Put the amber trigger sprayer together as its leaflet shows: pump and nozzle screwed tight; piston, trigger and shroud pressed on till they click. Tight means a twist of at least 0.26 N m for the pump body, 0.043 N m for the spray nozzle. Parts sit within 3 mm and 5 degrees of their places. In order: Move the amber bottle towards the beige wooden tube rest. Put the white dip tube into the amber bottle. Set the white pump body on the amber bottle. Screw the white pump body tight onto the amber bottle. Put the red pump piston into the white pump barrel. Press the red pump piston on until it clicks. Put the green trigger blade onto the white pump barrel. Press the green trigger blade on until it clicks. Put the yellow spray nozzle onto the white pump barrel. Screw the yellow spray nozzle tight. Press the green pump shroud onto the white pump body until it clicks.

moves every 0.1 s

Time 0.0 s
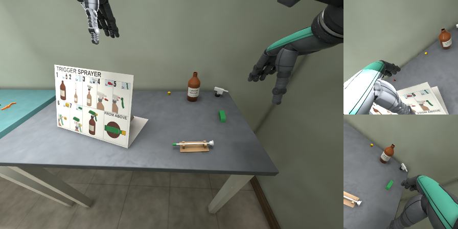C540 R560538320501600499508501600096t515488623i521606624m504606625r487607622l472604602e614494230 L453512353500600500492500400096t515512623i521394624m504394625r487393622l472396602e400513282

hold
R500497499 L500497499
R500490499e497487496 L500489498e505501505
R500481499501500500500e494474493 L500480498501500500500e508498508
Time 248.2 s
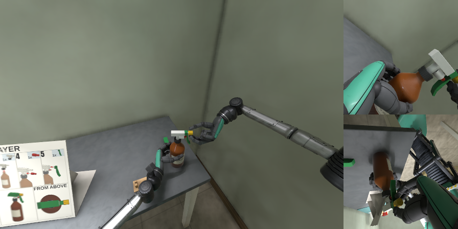C534 R524593347400509502506580440020t515529624i524561625m507566625r489543556l478542551e598558281 L506619347585507551552500414066t515495625i521415625m504414625r487414622l473418609e425609237

R500500500502500500500r500498506l501498505
R500500500513500500500i499503500r500499505l501499504
R500500500527500500500l501499506
R500500499540500500500r501498503
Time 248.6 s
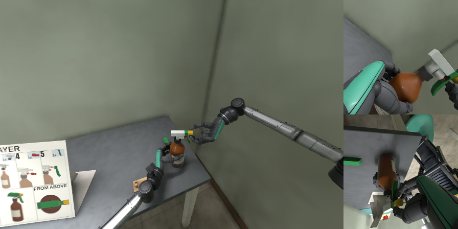C534 R524593347400509504506589455022t515529624i524565625m507566625r490541561l479540556e602558278 L506619347585507551552500414066t515495625i521415625m504414625r488414622l473418609e425609237

R501499499548499500500r501498504l500499504e532501467
R501499499552499500500r500499503l500500502
R500499499553499500500
R500499499553500501500r500501501
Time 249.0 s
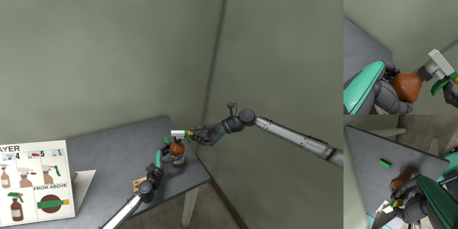C534 R524593347400505506506597524022t515529624i523565625m507566625r490539565l478539559e613560265 L506619347585507551552500414066t515495625i521415625m504414625r488414622l473418609e425609237

R500499499552500501500r500501501
R500500499548500500500
R499500499544500500500
R499500500541500501500
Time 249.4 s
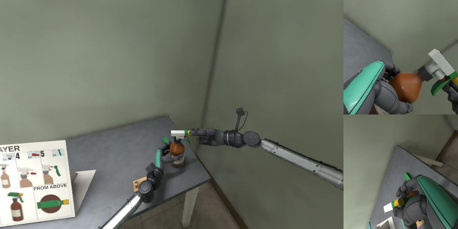C534 R523592346400500506505560580022t515529624i523565625m507566625r490540566l478539560e616568254 L506619347585507551551500414066t515495625i521415625m504414625r488414622l473418609e425609237

R499501500540500501500
R500501500540500501500
R501502500543500501500
R502503500546501501500e428564479
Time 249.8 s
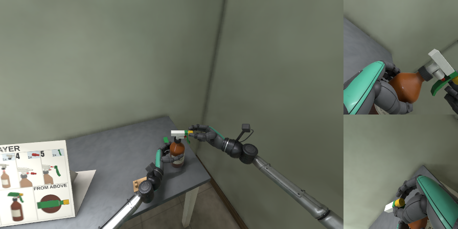C534 R522592346400498502502507600022t515529624i523565625m507566625r490540566l478539560e601593243 L506619347585507551552500414066t515495625i521415625m504414625r488414622l473418609e425609237

R502503500548501502500
R501502500550500502500
R500502500552499501500
R499501500553499501500e459497542
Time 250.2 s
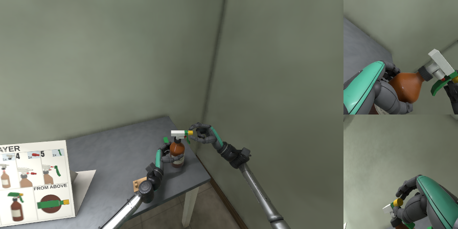C534 R523593346400497499502441581022t515529624i523565625m507566625r490540566l478539560e574606246 L506619347585507551552500414066t515495625i521415625m504414625r488414622l473418609e425609237

R499500500550499502500
R499499500543499502500
R499499500531499501500
R499499500516499500500
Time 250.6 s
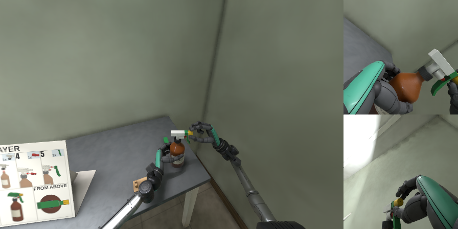C534 R523593346400496497502406533022t515529624i523565625m507566625r490540566l478539560e566600263 L506619347585507551552500414066t515495625i521415625m504414625r488415622l473418609e425609237

hold
hold
Rt500505500i500496500m500495500
hold
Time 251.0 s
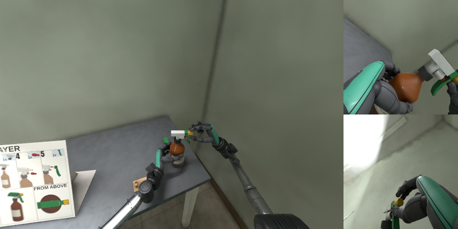C534 R523593346400497496502404529019t515530624i523564625m507564625r490540566l478539560e566599265 L506619347585507551552500414066t515495625i521415625m504414625r488414622l473418609e425609237

Rt500505500i500496500m500495500
Rt500500499i500496500m500499500
Ri500496500
Ri500495500 Lm501512498r500506500
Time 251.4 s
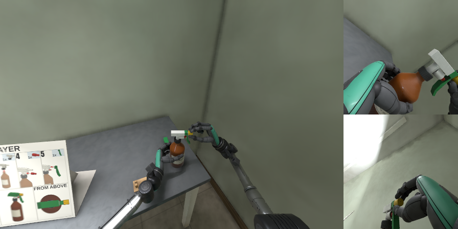C534 R523593346400497496502404529014t515531624i524559625m507562626r490540566l478539560e566599265 L506619347585507551552500414066t515495625i521415625m504414625r488414622l473418609e425609237

Ri500499500m500498499
Rt501506499i500499499m499496498r500500499l501500499
Rt501508499i499498499r500500497l501500497
Rt501507499
R500500500492500500500t500507498i499497499m500496499r500500497l500500497
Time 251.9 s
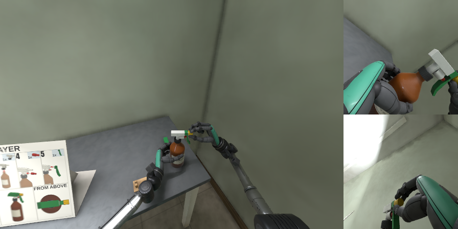C534 R523593346400497495502404529012t515533624i523558625m506561625r490540563l479539557e566599265 L506619347585507551552500414066t515495625i521415625m504414625r488414622l473418609e425609237

R500500500478500500500t500508498i500496499r500500497
R501500499464500500500r500500497l501500498e514519459
R500499499455501500500t501508497i499495498m500494498r500500497l501501498
R500499499450501500500t501510497l500501498
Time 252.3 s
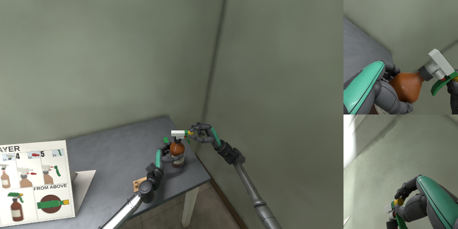C534 R522593346400496497501426567011t515533624i524558625m506561626r490540560l479540554e571605251 L506619347585507551552500414066t515495625i521415625m504414625r488414622l473418609e425609237

R500499500447501500500t501511497i499495498m500493497r500501497l500500498e545499461
R500500500448501500500l500500498
R500500500451501500500m500494498l500501498
R500499500454501499500e573449508
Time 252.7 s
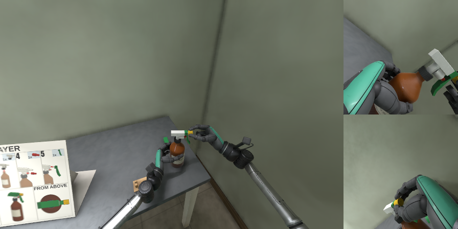C534 R522592346400496502502489599011t515533624i524557625m507560625r490541557l479540552e592600241 L506619347585507551552500414066t515495625i521415625m504414625r488414622l473418609e425609237

R499499500457501499500r499501499l500501499
R500500500459501500500
R501500500459501500500
R502500500458501500500m499494497r500502499
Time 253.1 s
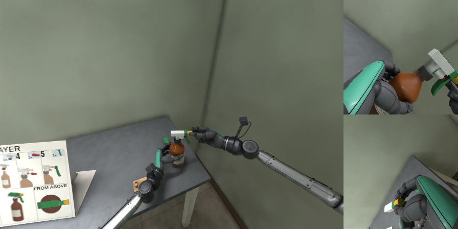C534 R522592346400498505504546589011t515533624i524557625m507561626r490542556l478541551e614574251 L506619347585507551552500414066t515495625i521415625m504415625r488414622l473418609e425609237

R502501501456501499500
R501500501453500499500e500471525
R500500501449500499500
R500500501447500500500
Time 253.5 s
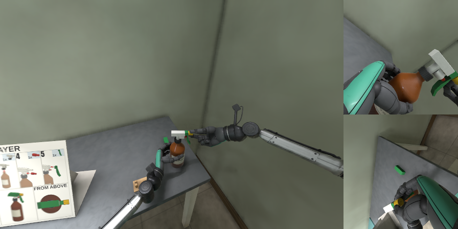C534 R524593347400503507506590543011t515533624i524557625m506560625r490543556l478541551e616561261 L506619347585507551552500414066t515496625i521415625m504415625r488414622l473418609e425609237

R499500501447500500500
R499500501447500500500
R498500500448500500500e469493537
R498500500454500500500
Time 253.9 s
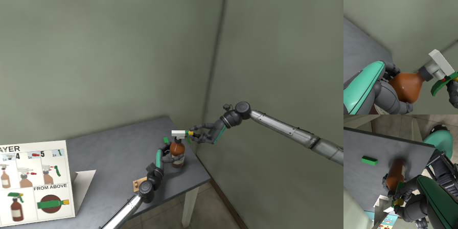C534 R524593347400508506506595470011t515533624i524557625m506560625r490543556l478541551e606558275 L506619347585507551552500414066t515496625i521415625m504415625r488414622l473418609e425609237

R498499500463499500500
R498499499479499501500
R499499499492499501500
hold
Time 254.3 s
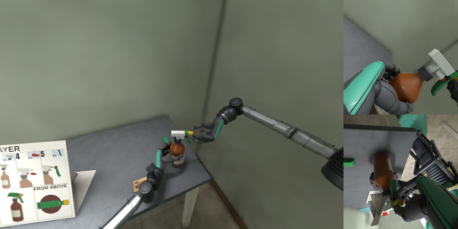C534 R524593347400509502506580440011t515533624i524557625m506560625r490543556l478541551e598558281 L506619347586507551551500414066t515496625i521415625m504415625r488414622l473418609e425609237

R500499500500500500500
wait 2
Rt501508498i499496499m500496499
Rt500502500i500499500m500499500
Rt500499500i500501500m500501500
Rt500499500i500501500
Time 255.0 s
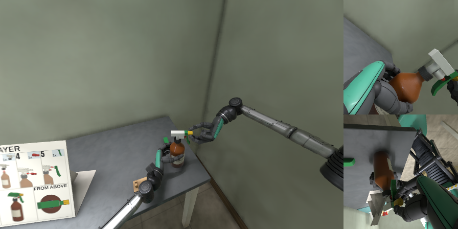C534 R523593347400509502506580440014t515532624i524559625m506562626r490543556l478541551e598558282 L506619347585507551552500414066t515496625i521415625m504415625r488414622l473418609e425609237

Rt500498499i500502499m500502499
Rt500498500i500502500m500502500
Rt500497500i500503500m500503500
Ri500504500m500502500r500499501l500500501
Rr500498504l500499503
hold
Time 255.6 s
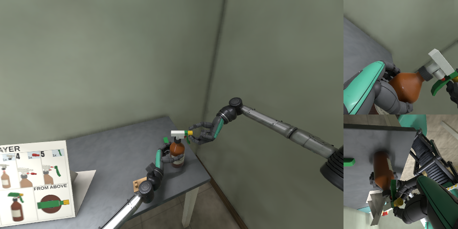C534 R523593347400509502506580440021t514529624i524564625m506565625r490542557l478541552e598558282 L506619347585507551552500414066t515496625i521415625m504415625r488414622l473418609e425609237

R500500500503500500500i500501500r500499506l501498505
R500500500515500500500l500500503
R500500499528500500500r500500502l500500503
R501500499540500500500r500500502
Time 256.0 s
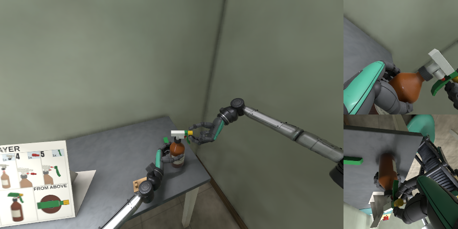C534 R523593347400508504506590457021t514529624i524565625m506565625r490541563l478540557e602558278 L506619347585507551552500414066t515496625i521415625m504415625r488414622l473418609e425609237

R501500499546499500500r500500502l500500502e530501469
R500499499548499500500r500500502
R500499499549500500500r500500502l501500501
R500499499549500500500
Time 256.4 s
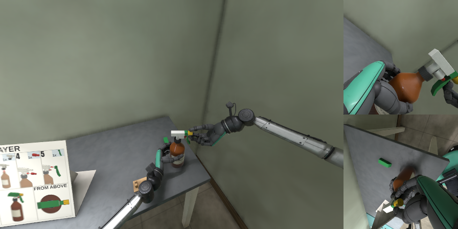C534 R523593347400505506506598521021t514529624i524565625m506565625r490541565l478540559e613560265 L506619347585507551551500414066t515496625i521415625m504415625r488414622l473418609e425609237

R500499499549500500500r500499501l501499501
R500500499548500501500
R500500499547499501500
R499501499544500501500
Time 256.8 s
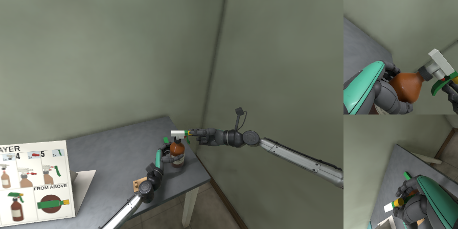C534 R523592346400500505504562578021t514529624i524565625m506565625r490540566l479539560e616567254 L506619347585507551551500414066t515496625i521415625m504415625r488414622l473418609e425609237

R499501500541500501500
R499501500540500501500
R501501501541501501500
R502503501543501501500e433563478
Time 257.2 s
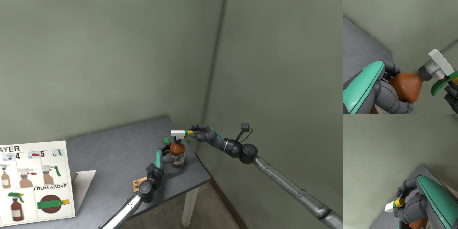C534 R522592346400498503502509600021t514528624i524565625m506565625r490540566l479539560e602592244 L506619347585507551552500414066t515496625i521415625m504415625r488414622l473418609e425609237

R502503500546501501500
R501502500548500502500
R500502500549500502500
R499501500547499501500e458503534
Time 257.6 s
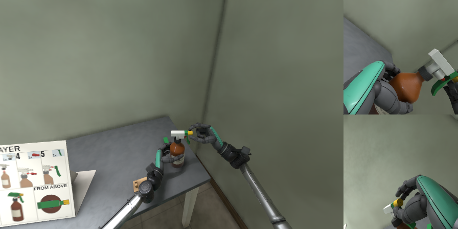C534 R523593346400496500502446584021t514528624i524565625m506565625r490540566l479539560e575606245 L506619347585507551552500414066t515496625i521415625m504415625r488414622l473418609e425609237

R499500500542499501500
R500500500533499501500
R499499500519499501500
hold
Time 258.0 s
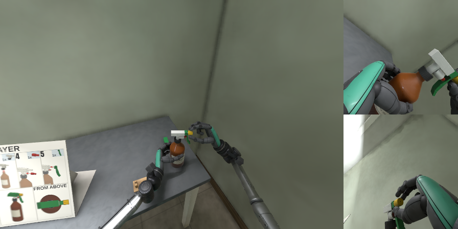C534 R522593346400496497502414551021t514528624i524565625m506565625r490540566l479539560e567604257 L506619347585507551552500414066t515496625i521415625m504415625r488414622l473418609e425609237

hold
Rt501503500i499498500m500496500
R501500500500500500500t501505500i499496500m500495500
Rm500495500
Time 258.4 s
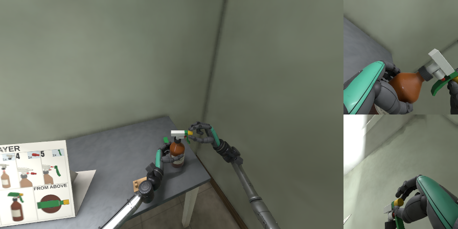C534 R522592346400496497502414550017t515531624i524563625m506562625r490540566l479539560e567603257 L506619347585507551552500414066t515496625i521415625m504415625r488414622l473418609e425609237

R500500500t500504500i500496500m500495500
Rt500499500i500497501m500500499
Ri500496500m500500499
Ri500495500
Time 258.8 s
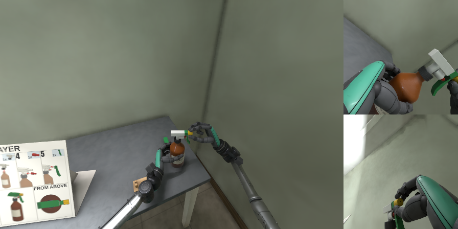C534 R522592346400496497502413550015t515531625i524559626m506562625r490540566l479539560e567603257 L506619347585507551552500414066t515496625i521415625m504415625r488414622l473418609e425609237

Rt500505499i500498499m500497499
Rt500509498i499497499m500495499r500501498l500500498
Rt500507499m500496499r500500497
R500500500496500500500t500507499i499497499r500500497l501500497
R500500500483500500500t500508498i499495498m500496498r500500497
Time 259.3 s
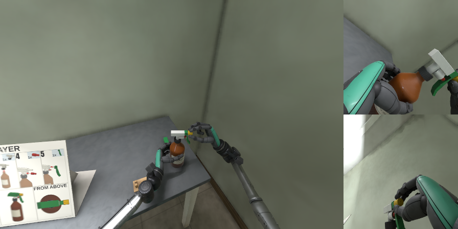C534 R522592346400496497502416554012t515533625i523558626m506561626r490540563l479539557e567604257 L506619347585507551552500414066t515496625i521415625m504415625r488414622l473418609e425609237

R500500500469500499500t500509497m500495498r500500497l501501498e518509469
R500500499458501499500t501509497r500500497l500500498
R500500499452501500500t501510497i499495498m500494498r500500497l500500498
R500500499449501500500t501511497i499494498m500494497l500500498e556486474
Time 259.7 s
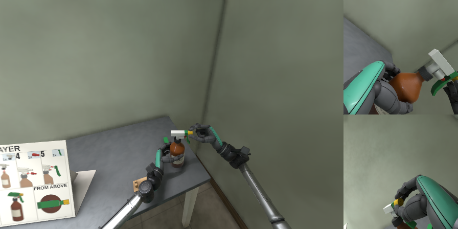C534 R522592346400496500502461592011t515533624i523558625m506561625r490540560l479539554e578606244 L506619347585507551552500414066t515496625i521415625m504414625r488414622l473418609e425609237

R500499500450501500500t501512496m499493497r500501497l500501498
R500499500453501500500l500501498
R499499501456501500500e570435522
R499499501458501500500r499501499l500501499
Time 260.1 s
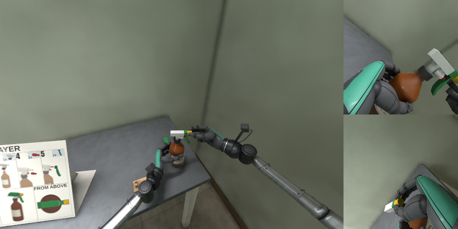C534 R522592346400497504503525597010t515533624i524558625m506560625r490541557l479541552e605588245 L506619347585507551552500414066t515495625i521415625m504414625r488414622l473418609e425609237

R502500501458501500500t501510497i499495498m500494498
R503501500459501500500t501512496i499494498r500501499l500501499
R502501500461501499500m500494497r500501499
R501500500468500499500t502512497i499495498m500493497r500502499
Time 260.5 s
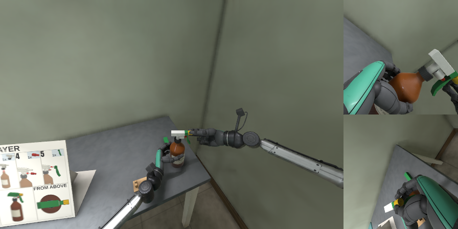C534 R523592346400500507505572569010t515533624i524558625m506560625r490542556l478542551e617564255 L506619347585507551551500414066t515496625i521415625m504415625r488414622l473418609e425609237

R500500501481500499500
R500500500
R500500500t501508497i499497499m500495498
hold
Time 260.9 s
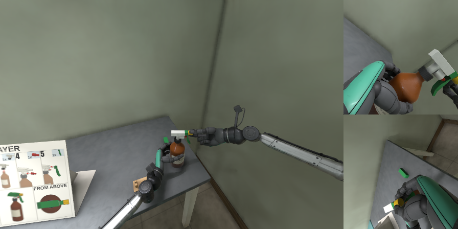C534 R523593347400501507506579561011t515533624i524558625m506560625r490543556l478542551e617562258 L506619347586507551551500414066t515496625i521415625m504415625r488414622l473418609e425609237

R500500500497500500500t502508498
R500500500490500500500
R500500500484500500500
R500499500482500500500
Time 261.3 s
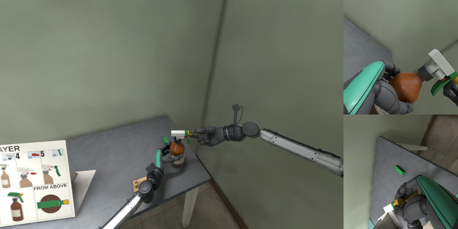C534 R523593347400502507506587549011t514533624i524558625m506560625r490543556l478542551e616561259 L506619347586507551551500414066t515496625i521415625m504415625r488414622l473418609e425609237

R500500500481500500500
R500500500481500500500
R500500500481500500500
R500500500481500500500
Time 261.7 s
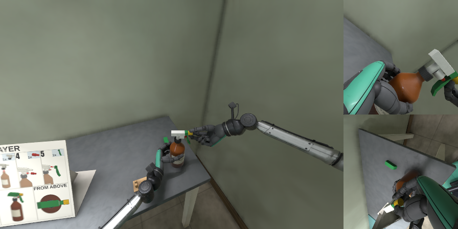C534 R523593347400504507506597524011t514533624i523557625m506560625r490543556l478542551e614560264 L506619347586507551551500414066t515496625i521415625m504415625r488414622l473418609e425609237

R500500500481500500500
R500500500481500500500t504510497m500494497
R500499500480500499500t504512496m500493497
R499499500480500499500t505513496i499496499e490494515
